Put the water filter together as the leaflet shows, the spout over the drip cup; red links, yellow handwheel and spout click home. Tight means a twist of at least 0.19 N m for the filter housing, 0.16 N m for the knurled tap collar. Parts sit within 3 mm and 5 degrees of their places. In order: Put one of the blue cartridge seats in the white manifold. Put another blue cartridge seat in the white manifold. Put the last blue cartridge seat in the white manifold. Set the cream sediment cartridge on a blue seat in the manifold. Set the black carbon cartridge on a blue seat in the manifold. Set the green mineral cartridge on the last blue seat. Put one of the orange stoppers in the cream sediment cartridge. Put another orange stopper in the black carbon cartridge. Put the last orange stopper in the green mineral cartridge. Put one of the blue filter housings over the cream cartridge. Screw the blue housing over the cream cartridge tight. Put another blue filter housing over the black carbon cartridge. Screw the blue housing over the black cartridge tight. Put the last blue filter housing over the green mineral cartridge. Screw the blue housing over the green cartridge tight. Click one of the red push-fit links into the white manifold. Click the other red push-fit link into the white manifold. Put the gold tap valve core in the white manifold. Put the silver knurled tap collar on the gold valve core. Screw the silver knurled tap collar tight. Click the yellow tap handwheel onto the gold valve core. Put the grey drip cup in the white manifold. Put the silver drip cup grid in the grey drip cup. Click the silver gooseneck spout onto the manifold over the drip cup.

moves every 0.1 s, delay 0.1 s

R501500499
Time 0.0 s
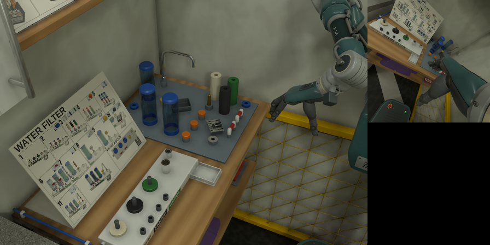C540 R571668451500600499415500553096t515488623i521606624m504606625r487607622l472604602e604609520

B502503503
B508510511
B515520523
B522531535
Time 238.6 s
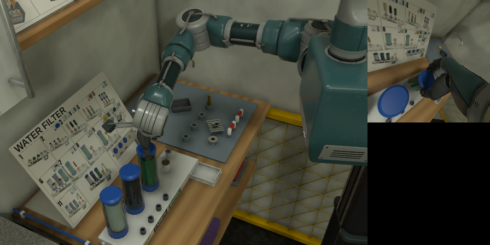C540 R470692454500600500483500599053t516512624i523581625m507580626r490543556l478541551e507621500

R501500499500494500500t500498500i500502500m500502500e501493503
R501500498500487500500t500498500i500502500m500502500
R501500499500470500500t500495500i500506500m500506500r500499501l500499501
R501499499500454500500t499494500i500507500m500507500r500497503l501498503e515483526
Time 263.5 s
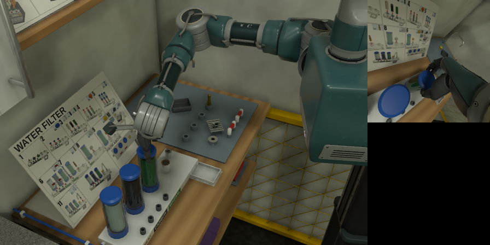C540 R469693454499600500482500598054t514513624i524582626m505581626r490543556l478542551e506622500

R501499499500487499500t501498500i500502500m500501500
R502499500500470500500t501496500i500504500m500503500e508489515
R503500500500454500500t500493500i500506500m501507500r500498504l500498504
R503499500500446500500t500495500i500504500m501506500r500499503l500499503e521482532
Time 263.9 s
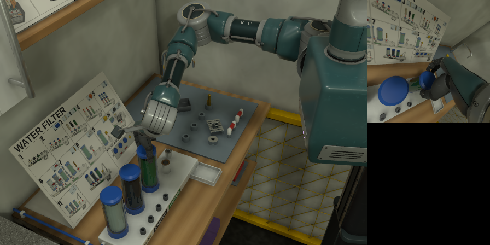C540 R469693454499600500453500588060t515510624i524585626m505584626r490543556l478542551e508619503

R502499500500445500500m501503500r500498506l501498506
R501499500500445500500r500499504l501500503e531485537
R501500499500445500500l500500503
R501499499499444500500r500500502l500500502e534484532
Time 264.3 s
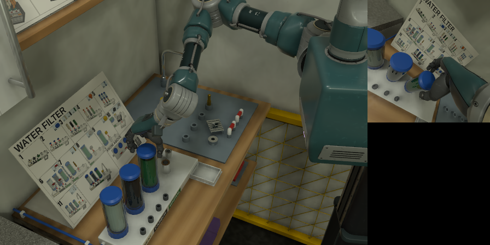C540 R469694454500600501402500518067t515506624i524588626m506588626r490540562l478540557e521611521

R501499500499445500500r500500502
R501500500499449500500r500500502e517477511
R501501498499454500500r500500502l501500501
R500499498499463500500r500500502e491457483
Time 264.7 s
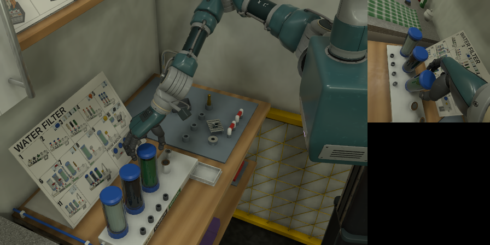C540 R470694454501600501416501446067t515506624i524588626m506588626r490540565l478540558e528601525

R498498500499476501500
R498498501499486501500l500499501e490474482
R500499501500489501500e496492493
R500499500500489501500
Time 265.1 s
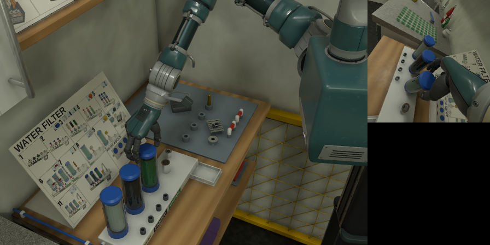C540 R469694454500600500433500426067t515506624i524588626m506588626r490540566l479539559e525590519

R501500498500488500500e505521512
R502501497500488500500
R502500497500488500500
R502499498500488500500e510531515
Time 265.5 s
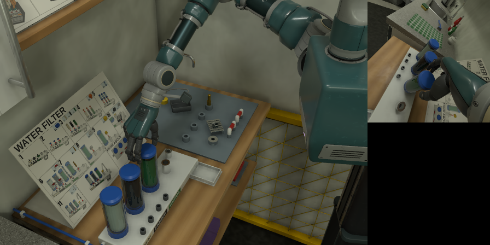C540 R469694454500600500446500416067t515506624i524588626m506588626r490540566l478539560e526596523

R502499498500487500500
R501500499500477500500
R501500498500465500500
R501500499500457500500
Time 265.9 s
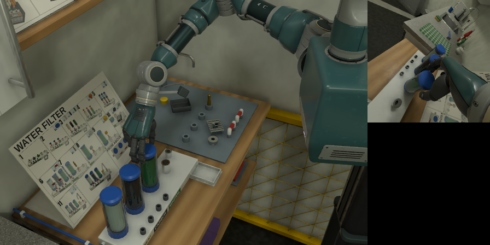C540 R469694454500600500478500402067t515506624i524588626m506588626r490540566l478539560e528612527

R500499498500450501500e482537483
R501500498500446501500
R502501499500444500500e469515466
R501500498501444500500
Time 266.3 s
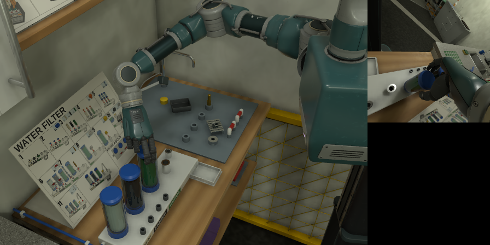C540 R469694454500600499542500409067t515506624i524588626m506588626r490540566l478539560e522622521

R501499498501444501500e467500458
R501500498501444501500e472494459
R501499499502444501500e474491459
R501499499502452500500
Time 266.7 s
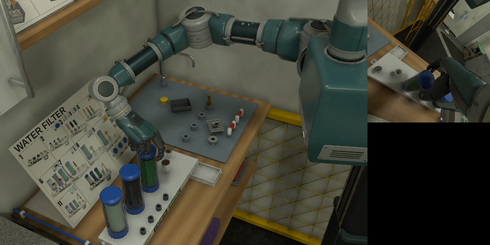C540 R470694454500600498595500468067t515506624i524588626m506588626r490540566l478539560e509622505

R500499500502473500500
hold
hold
hold
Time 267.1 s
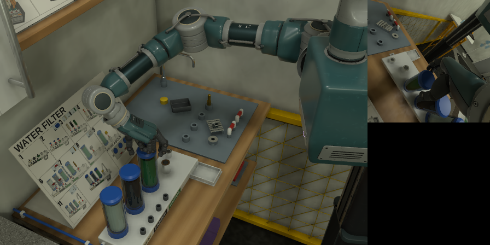C540 R470694454501600499600499501067t515506624i524588626m506588626r490540566l478539560e505620496

Rt500504500i500496500m500495500
R502500498501502501500t500505500
R502500499500503501500i500496500m500495500
R502499500500503500500t500504500i500495500m500495500
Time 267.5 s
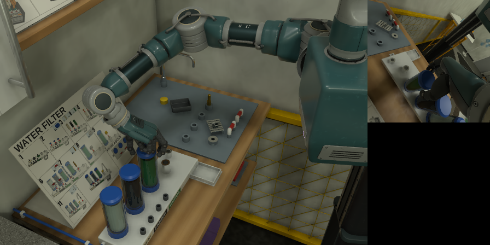C540 R470694454500600500600500499059t515510624i524584626m506583626r490540566l478539560e505620497

R501499500500503500500t500504500m500495500
R501500499500504500500t500504500i500495500m500494500
R501500499500507500500t501500500i500499500m500499499e500499501
R501500499500513500500t501509499i499496499m500495498r500500499l500501499
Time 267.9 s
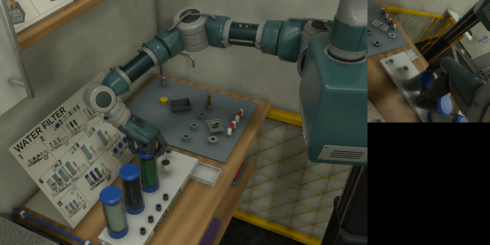C540 R470694454500600500600500492054t514511624i524580626m506580626r490540566l478539560e505620498

R500500499500529500500t502518498i499492499m500491498r500500497l501500497
R500500499500546500500t502523496i499489498m500488497l501500497e518504529
R501499500500555500500i499489499r500500497l501501497
R501499500500556500500t502523496i499487498m500487497r500500497l501501497e528500539
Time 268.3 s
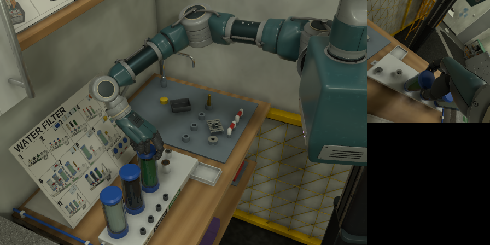C540 R470694454500600500579500439051t515514624i524580625m506580625r490540563l479539557e512621509

R501499499500556500500
R501499499500556500500r500500497l500500498e533494537
R501499500499556501500
R501499500499554501500i498488499r500501497l500500498e531486528
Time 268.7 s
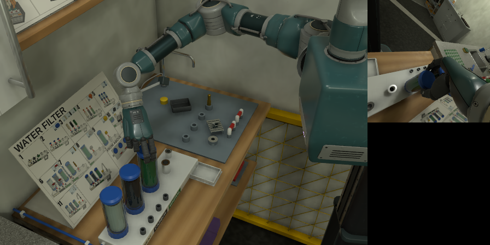C540 R469694454500600501510501401051t514514624i525579625m507580625r490540560l479540554e525619524

R501499500499545500500
R501499499500535500500
R501499499501529501500i498487498r500501498l500501499e504471502
R501499499501528501500
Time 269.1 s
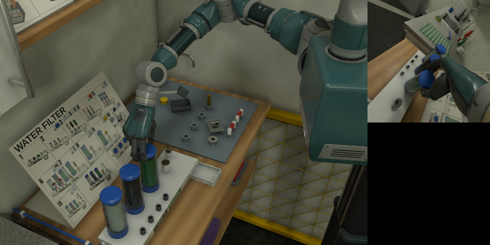C540 R469694455500600500456500410051t515514624i525579625m507580625r490541557l479540552e530610528

R502499499500526500500e499477497
R502499499499524499500r499502499l500501499e502494501
R502499499499523499500
R502499499500523500500
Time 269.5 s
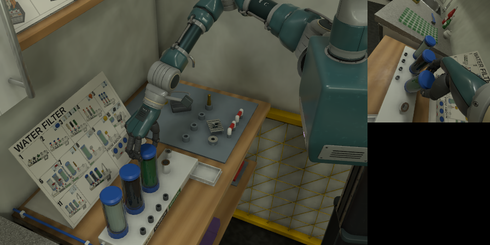C540 R469694455501600499427500431051t515514624i525579625m506580625r490543556l478542551e531605528

R502499498501526500500
R502500498501534500500
R502499499501542500500e493523496
R502499499501549500500
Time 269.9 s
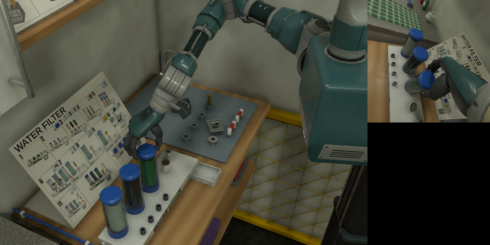C540 R469694455500600500407500464051t514514624i525579625m506580625r490543556l478542551e532612530

R501499498501553500500e473517478
R501499498501556500500
R501499498501557499500e465515464
R501499499501557499500t506524496
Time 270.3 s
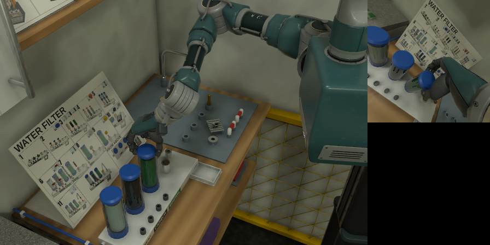C540 R469694454500600499412500548050t511514624i525578625m507580625r490543556l478542551e519621518

R502499499501556499500t509524496e472516462
R503499499501541499500t514524496
R502499497501520499500t519523496i497489498
R501499497t522523496i496488498m498489498
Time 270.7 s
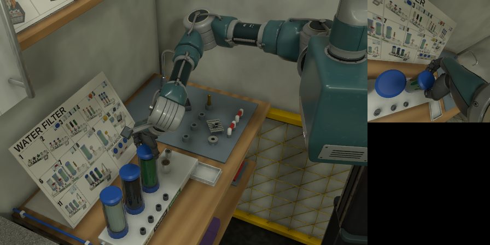C540 R470694455500600500451500587047t504516623i525578625m507577625r490543556l478542551e512626507

hold
Rt516521497i497488498m499491498
R498499496500502500500t509509500i499495500m500496499
R498498496500503500500t500499500i501500500m501500500
